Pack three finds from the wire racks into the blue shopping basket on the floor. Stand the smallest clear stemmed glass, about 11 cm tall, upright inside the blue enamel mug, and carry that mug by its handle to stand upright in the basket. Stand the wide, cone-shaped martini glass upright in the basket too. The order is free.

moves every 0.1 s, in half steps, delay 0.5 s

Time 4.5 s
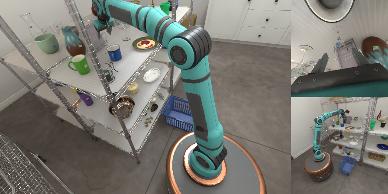C547 R417599487465584541424500435075

hold
R502496498500500500460
R502496498500500500460
R502496498500500500460
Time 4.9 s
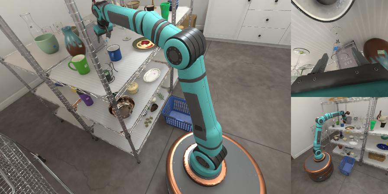C547 R414605489465584541424500435075

R502496498500500500460
R502494498500500500490
R502478498500500500490
R501458496500500500490
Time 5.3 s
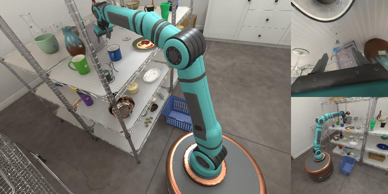C547 R414605490465584541424500435048

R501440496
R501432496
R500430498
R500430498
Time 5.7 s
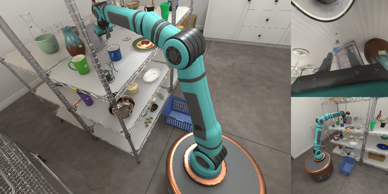C547 R414605490465584541424500435046

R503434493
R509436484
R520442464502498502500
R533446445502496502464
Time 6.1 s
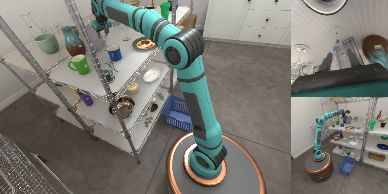C547 R414595489465584541424500435047

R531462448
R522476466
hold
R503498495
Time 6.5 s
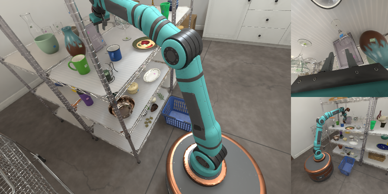C547 R415586488465584541424500435036

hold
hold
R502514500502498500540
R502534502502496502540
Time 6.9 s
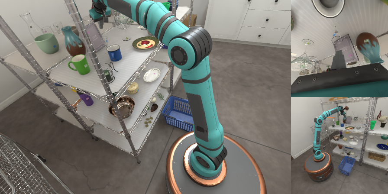C547 R419581482464584541425500434000

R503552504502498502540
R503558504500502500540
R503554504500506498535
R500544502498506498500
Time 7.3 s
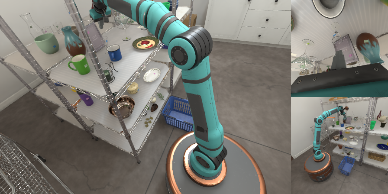C547 R419582482464584541425500433008

R500526500
hold
R502502498
hold
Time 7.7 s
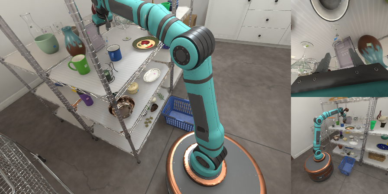C547 R419591483464584541425500434075

hold
hold
R495512505
R488528512
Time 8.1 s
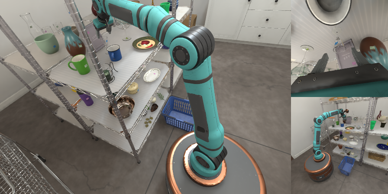C547 R419594483465584541424500435075

R481544520
R479550522
R481542520
R487534517
R492520510
hold
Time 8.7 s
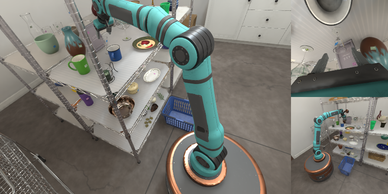C547 R418598485465584541424500435075

hold
hold
R500498498500502500460
R500498498500502500460
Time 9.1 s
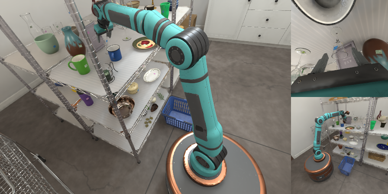C547 R415604488465584541424500435075

R500498498500500500460
R501496496500500500460
R501494496500500500490
R501478496500500500490
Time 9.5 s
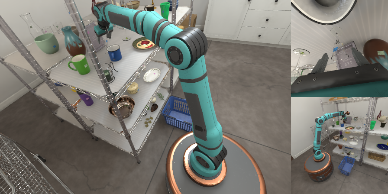C547 R415605489465584541424500435073

R502458498500500500490
R502440498
R502432498
R502430498
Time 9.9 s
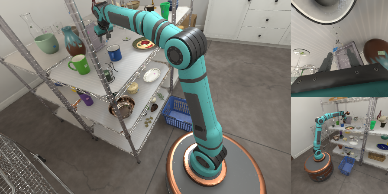C547 R415605489465584541424500435046

R501430496
R503432493
R508436486502498502500
R521440468
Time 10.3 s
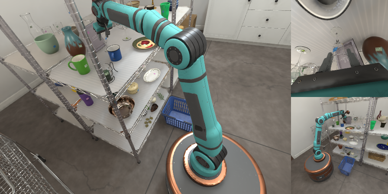C547 R415598489465584541424500435046

R534446449500496500500
R552456426500494500500
R564470412
R567484409500494500500
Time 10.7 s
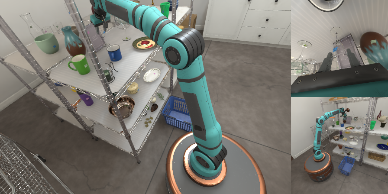C547 R415587488465584541424500435046

R562492414
R551498430
R537500447
R524498465
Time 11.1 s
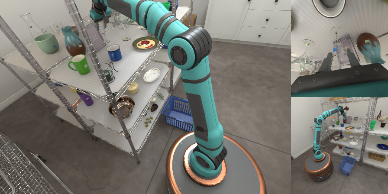C547 R422581479464584540426500433046

R513498479500498500500
R505496491
hold
R502496498500500500500
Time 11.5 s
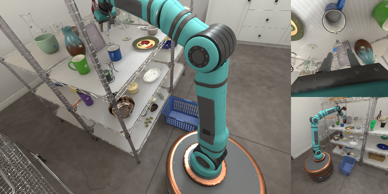C547 R430580467463584540427500432046

hold
R505506495
R510524490
R512546488
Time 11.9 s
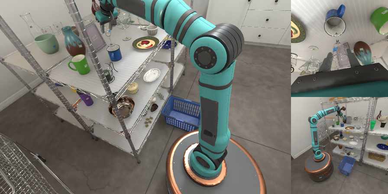C547 R432580465463584539427500431046

R510570488
R507582493
R503586495
R503574495
R501558496
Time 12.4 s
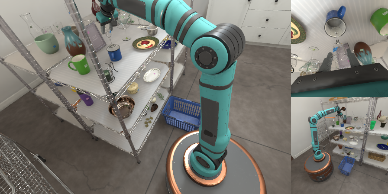C547 R433585464463584539427500432046

R501544496
R502532498
R502522498
R502510498
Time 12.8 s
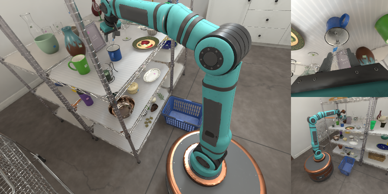C547 R433598464463584539427500432046

hold
hold
R502500498500500500517
hold
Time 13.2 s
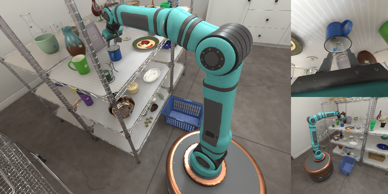C547 R434604464463584539427500432046

hold
hold
R501494496
R503476493
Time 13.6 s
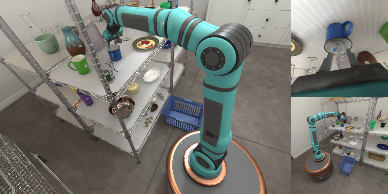C547 R434604464463584540427500432058

R506452491
R513426483500506500500
R520410476498514498500
R526410463496526499500
R527416455493536497500
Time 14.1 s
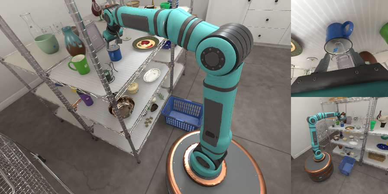C547 R434604464463584540427500432063

R526436449491542495500
R521458448491546495500
R513488449491548494500
R507516448489548494500
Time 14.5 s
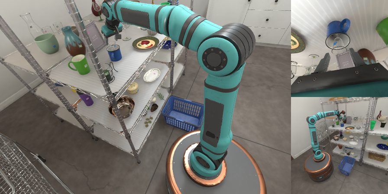C547 R436594461465584540424500434063

R497548450487546494500
R491570451487544494500
R486580456487540494500
R487578460489536496500
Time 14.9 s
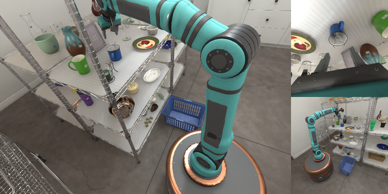C547 R440584453477587543410499456063

R488566468489528498500
R492550475493520497500
R495530485496512499500
hold
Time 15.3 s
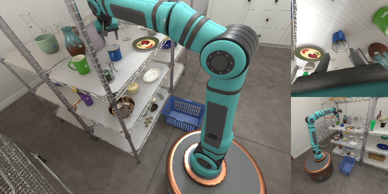C547 R439592446489590542403499477063

hold
hold
hold
hold
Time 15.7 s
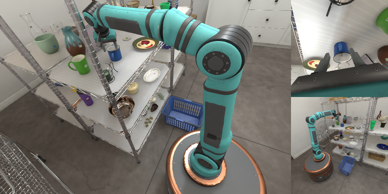C547 R437602442497592538400500492063

hold
R502498500
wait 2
R501514506500500500483
R500530512
R500550520
R498562525500502500500
R500564524
